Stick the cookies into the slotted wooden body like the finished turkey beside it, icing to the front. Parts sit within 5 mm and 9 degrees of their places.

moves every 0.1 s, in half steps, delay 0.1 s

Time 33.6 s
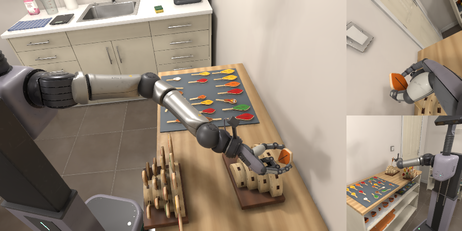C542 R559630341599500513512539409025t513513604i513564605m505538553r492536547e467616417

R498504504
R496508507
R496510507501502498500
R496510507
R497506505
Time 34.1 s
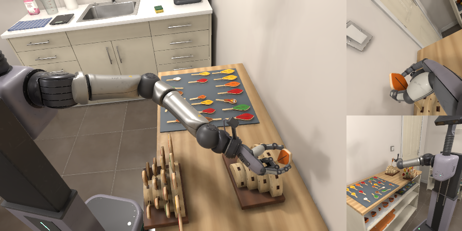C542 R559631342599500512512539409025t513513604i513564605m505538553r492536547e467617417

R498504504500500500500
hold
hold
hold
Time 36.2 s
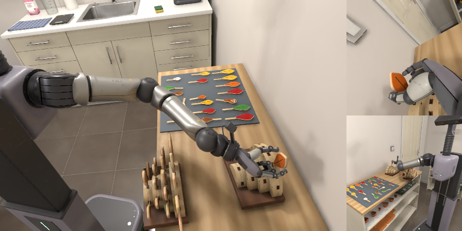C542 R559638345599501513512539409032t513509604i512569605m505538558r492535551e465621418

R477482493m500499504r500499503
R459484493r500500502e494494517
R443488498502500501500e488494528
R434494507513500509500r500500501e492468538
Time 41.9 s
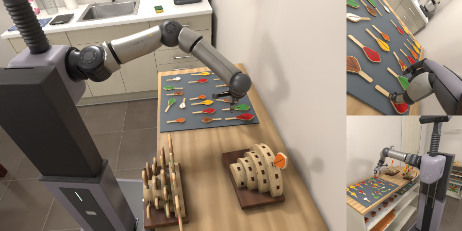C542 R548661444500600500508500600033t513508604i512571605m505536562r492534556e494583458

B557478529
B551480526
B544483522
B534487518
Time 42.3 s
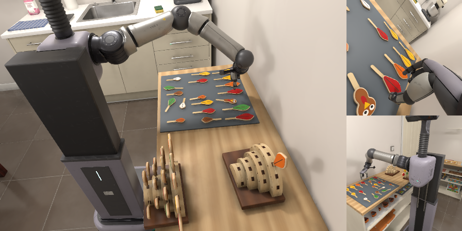C542 R556661481500600500500500600033t513508604i512571605m505536562r492534556e501583488

B524491513
B513495507
hold
hold
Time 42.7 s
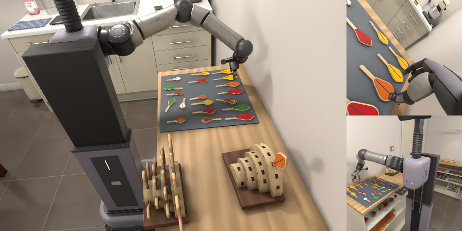C542 R558661495500600500497500600033t513508604i512571605m505536562r492534556e502583498

hold
hold
hold
R506534496
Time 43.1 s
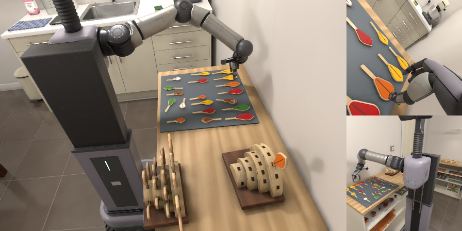C542 R558661494500600500497500600033t513508604i512571605m505536562r492534556e502583497

R514566489500502500500
R515576488
R511560492
R504538497
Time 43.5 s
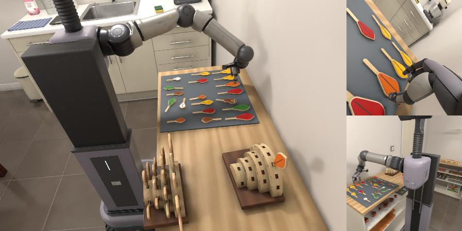C542 R560671493500600500497500600033t513508604i512571605m505536562r492534556e505589491

R497522501
R496512503
R497506501
hold
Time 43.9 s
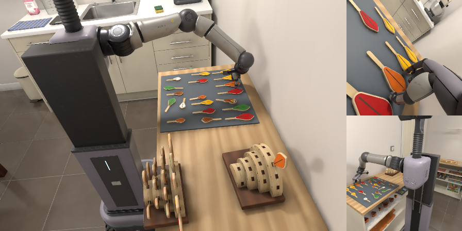C542 R560675493500600500498500600033t513508604i512571605m505536562r492534556e506591490

hold
Rt500505500i500495500
Rt500506500
hold
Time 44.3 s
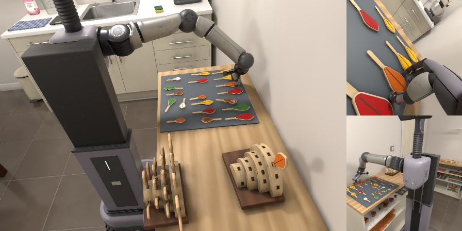C542 R560675493500600500498500600029t513511604i512569605m505536562r492534556e506591490

Rt500504500i501495500
Rt500504500i501495500
Rt500501500i501498500
Rt500505500i500495500m500500499r500500499
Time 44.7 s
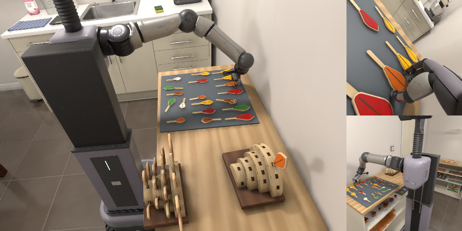C542 R560675492500600500498500600026t513513604i513567605m505536562r492534556e506591490

Rt501509499i501490499m500500497r500500497
Rt501511499i501489499
Rt500512498i501487498m500500497
Rm500500497r500500498
Rt500512498r500500498
Rt501512498m500500497r500500498
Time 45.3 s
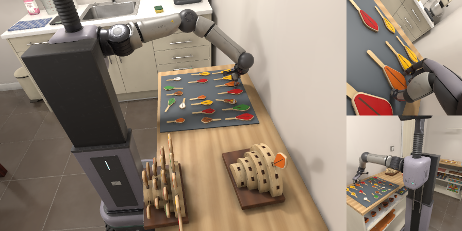C542 R560675492500600500497500600023t513515604i512565605m505537557r492534551e506591490

hold
Rm500500498r500500498
R498498499m500500498
R498492499
R497478501m500501498r500501498
R496462503
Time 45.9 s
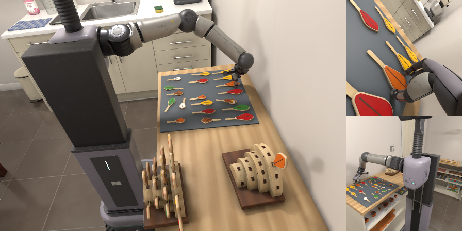C542 R560675492500600500498500600023t513515604i512565605m505537554r492534549e506590490

R495434502
R495404502
R495378502r500501499
R493364501e477444533
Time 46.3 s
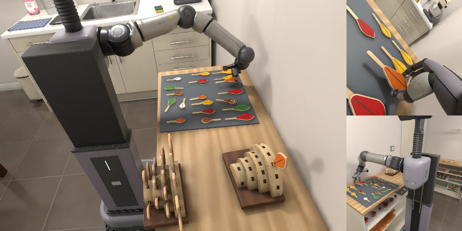C542 R560664492500600500497500600024t513515604i512565605m505538553r492535548e503585496

R493360501
R493358501
R494360499
R493360501
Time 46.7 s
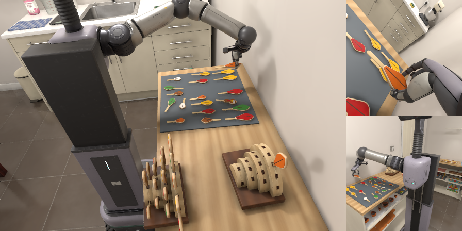C542 R559642492500600500497500600024t513515604i512565605m505538553r492536547e499576500

R493360501
R493360501e479438487
R493382501e482436478
R495424497e488454479
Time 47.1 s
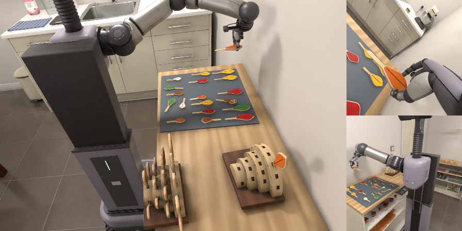C542 R559619493500600500497500600024t513515604i512565605m505538553r492536547e495567500

Re496480487
R498488499
hold
hold
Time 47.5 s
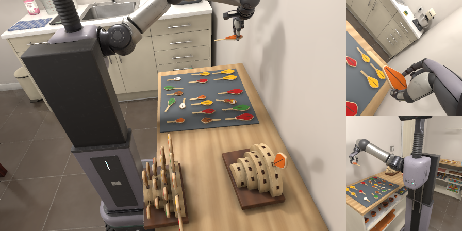C542 R558613492500600500498500600024t513515604i512565605m505538553r492536547e495564499

hold
hold
B497501499
B489503494
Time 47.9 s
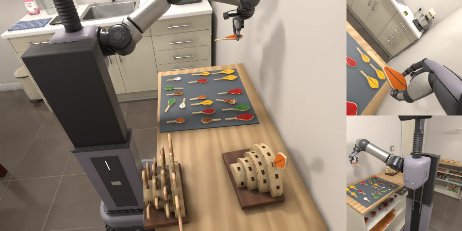C542 R558613492500600500498500600024t513515604i512565605m505538553r492536547e495564498

B477505488
B465508482
B454511476
B446514471
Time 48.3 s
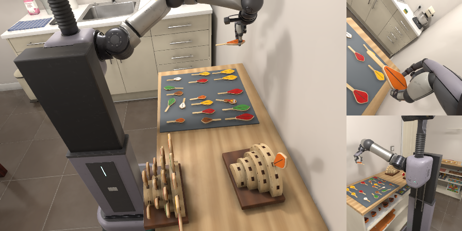C542 R557613471500600500502500600024t513515604i512565605m505538553r492536547e494564480

B440515468
B437516467
B435517466
B437517466
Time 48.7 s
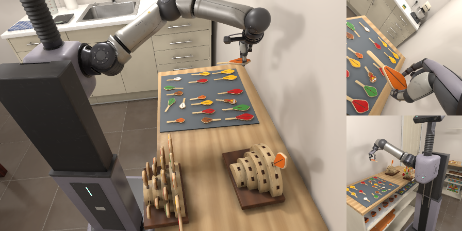C542 R552613429500600500512500599024t513515604i512565605m505538553r492536547e489564445

B440516467
B446514471
B454511475
B464509481
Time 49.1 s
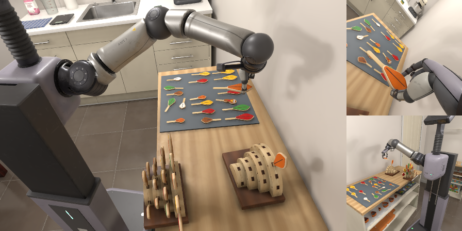C542 R543612392500600500521500598024t513515604i512565605m505538553r492536547e483564414

B475506486
B487503493
hold
hold
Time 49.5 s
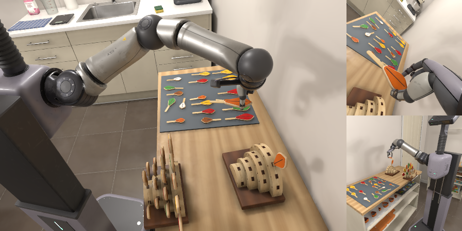C542 R540612382500600500523500597024t513515604i512565605m505538553r492536547e480564404

hold
hold
hold
hold
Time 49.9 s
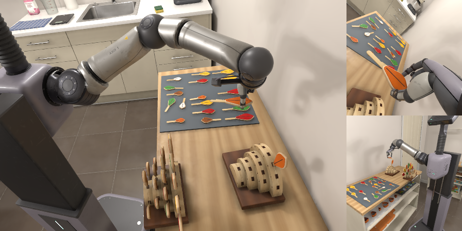C542 R540613382500600500523500597024t513515604i512565605m505538553r492536547e480564405

hold
hold
R495494502497498492500
R493488501496494485500
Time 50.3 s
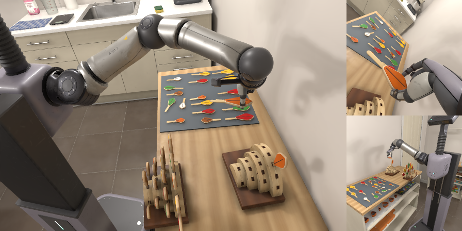C542 R540613382501600500523500597024t513515604i512565605m505538553r492536547e480564405

R489488499492488471500
R488490501490484462500
R487494500487480451500
R485498499486478444500
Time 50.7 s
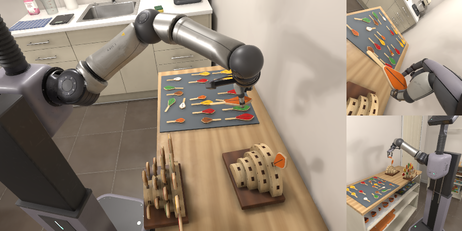C542 R540611382520598496516501599024t513515604i512565605m505538553r492536547e477561411

R485502499485476441500
R486506497484476438500
R487510498484476438500
R488512496482476437500
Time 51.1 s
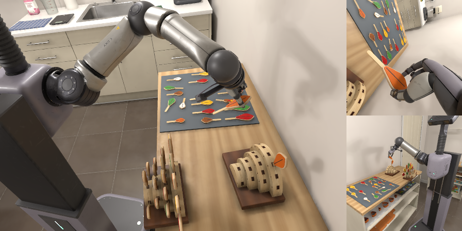C542 R539612382552585493504506600024t513515604i512565605m505538553r492536547e472558417

R491516496482476437500
R494518495484476438500
R498522495484476438500
R504526493484476438500
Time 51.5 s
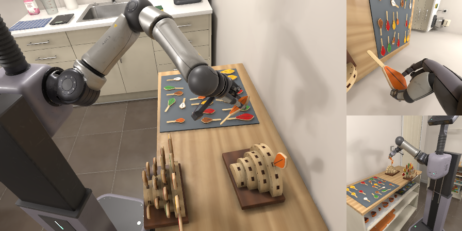C542 R539614381578562495494515599024t513515604i512565605m505538553r492536547e471557419

R508530493482476437500
R513532493482476437500
R517534493483476436500
R523536494484476438500
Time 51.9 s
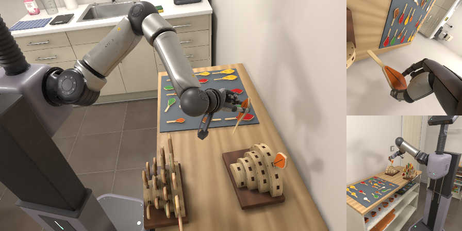C542 R541618380595531503488527595024t513515604i512565605m505538553r492536547e475560415

R532540494487478442500
R541544494487480451500
R547542495490486466500
R548538497494492481500
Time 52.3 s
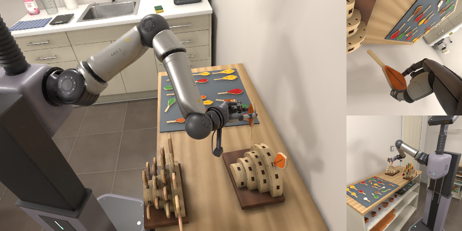C542 R548624379599504513487538592024t513515604i512565605m505538553r492536547e481567407

R541530498
R531522500
hold
hold
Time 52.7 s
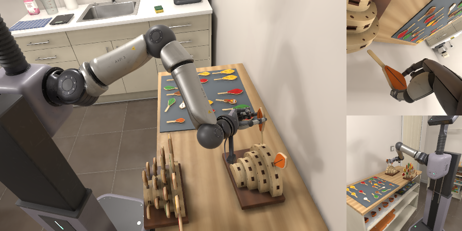C542 R554629379599501514487539591024t513515604i512565605m505538553r492536547e484571403

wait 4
R499498502
hold
hold
R499504502501500498500
R499508502500498496500
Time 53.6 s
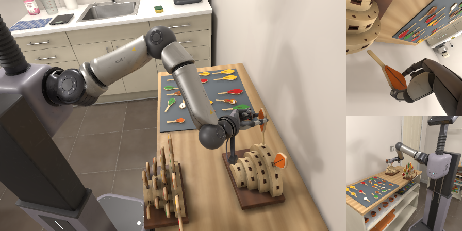C542 R555629379599501514487539591024t513515604i512565605m505538553r492536547e484571403

R497510501
R498510499
R497510496
R497510496
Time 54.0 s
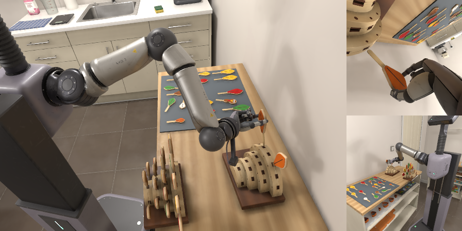C542 R555631379599499515487539591024t513515604i512565605m505538553r492536547e485573401

R499506497
hold
hold
hold
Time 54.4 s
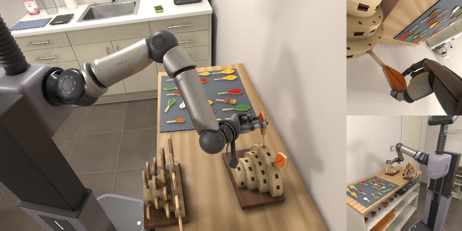C542 R555632378599499515487539591024t513515604i512565605m505538553r492536547e485573401

R497510496
R496520491499500497500
R497530487
R498530486
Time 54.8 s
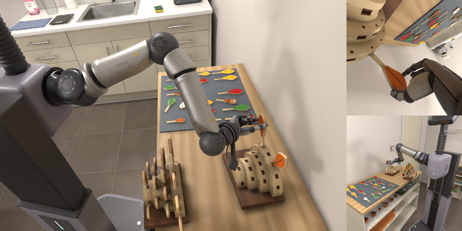C542 R555634377599498515487540591024t513515604i512565605m505538553r492536547e486575399

R499524488
R498514495t500509499i501491499
R497508501t500503500i500497500
Rt500499500i500501500
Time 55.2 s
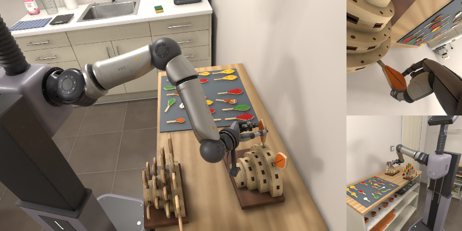C542 R555638376599498515487540591024t513514605i512565605m505538553r492536547e487577397

R497500505t500498500i500502500
R498500504t500497500i500503500
Rt500497500i500503500
Ri500502500
